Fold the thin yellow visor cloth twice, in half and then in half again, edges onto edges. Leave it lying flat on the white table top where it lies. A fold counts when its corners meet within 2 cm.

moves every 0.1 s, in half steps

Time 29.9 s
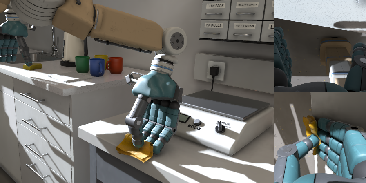C514 R506577409478595478566531569000t500484680i543506683m514506683r486506683l457506683e448489389 L354548561499600500584500446156t500597680i543407683m514407683r486407683l457407683e302498498

R517494525512500488500
R513494520510500488500
R509492520510500490500
R507494516510500492500
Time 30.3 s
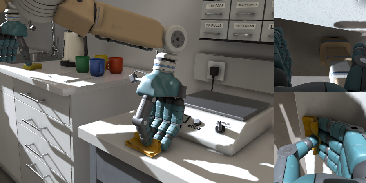C514 R511578415485598485567521571000t500484680i543506683m514506683r486506683l457506683e448487390 L354548561499600500584500446156t500597680i543407683m514407683r486407683l457407683e302498498

R504490514508500492500
R498492506504500494500
R494494500504500496500
hold
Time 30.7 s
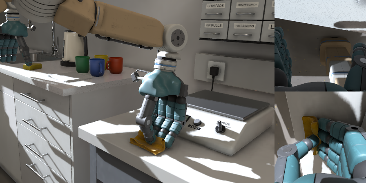C514 R513578417489599488568516571000t500484680i543506683m514506683r486506683l457506683e448487390 L354548561499600500584500446156t500597680i543407683m514407683r486407683l457407683e302498498

hold
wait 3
R488490496t500517493i500494497m500494497r500494497l500494497
Rt500507497i500502499m500502499r500502499l500502499
R490490496t500496500i500512500m500512500r500512500l500512500
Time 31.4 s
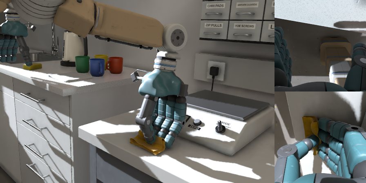C514 R513577417489599488568516571000t500484680i543507683m514507683r486507683l457507683e448488389 L354548561499600500584500446156t500597680i543407683m514407683r486407683l457407683e302498498

R490490496t500490501i500513500m500513500r500513500l500513500
R490488498t500488502i500513501m500515501r500515501l500513501
R490486498t500491501m500508500r500508500
R494478500502500496500t500495500m500504500r500504500
